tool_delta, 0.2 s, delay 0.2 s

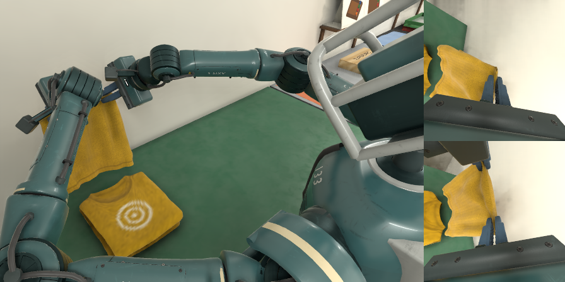R -271 348 633, -81 52 26, -38 -82 42, 6. L -368 346 547, -66 56 50, -38 -82 42, 6. Base. Camera 638, -1 62 79, 100 1 0

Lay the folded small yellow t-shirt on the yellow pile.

R493483502500500500498 L495483505500500500498
